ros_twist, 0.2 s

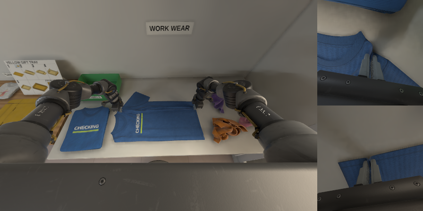R 612 -310 24, 0 0 -100, -100 -3 0, 6. L 586 319 24, 0 0 -100, 100 2 0, 6. Base. Head 0 56. Camera 124 0 785, 56 0 -83, 0 -100 0

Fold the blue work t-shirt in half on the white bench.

right_twist: {linear: {x: -0.052, y: -0.004, z: 0.086}, angular: {x: 0.00, y: 0.00, z: 0.00}}
right_gripper: {position: 0.005}
left_twist: {linear: {x: -0.054, y: -0.001, z: 0.084}, angular: {x: 0.00, y: 0.00, z: 0.00}}
left_gripper: {position: 0.000}
cmd_vel: {linear: {x: 0.000, y: 0.000}, angular: {z: 0.00}}
head: {pan: 0.00, tilt: 0.00}
